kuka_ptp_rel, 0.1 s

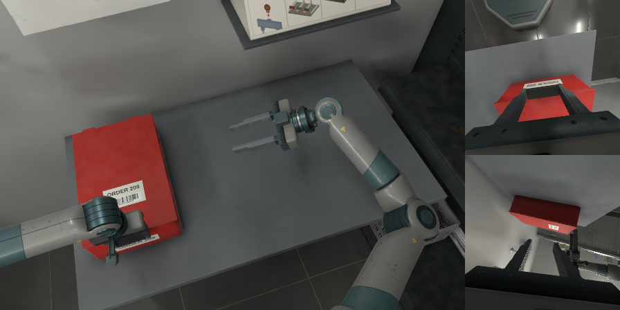R joints 66 58 -47 87 -48 66 116, 674 -262 253, 23 92 -32, -97 20 -13, 56. L joints 101 31 -92 120 -91 89 -92, 541 93 121, 19 0 -98, 1 100 0, 80. Torso joints 551. Base. Camera 64 -109 1126, 54 -12 -83, -30 -95 -6

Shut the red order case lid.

L: PTP_REL {A1 -0.17, A2 -0.15, A3 -0.04, A4 -1.07, A5 -0.15, A6 -0.08, A7 -0.91}
L: GRIP(74.6)
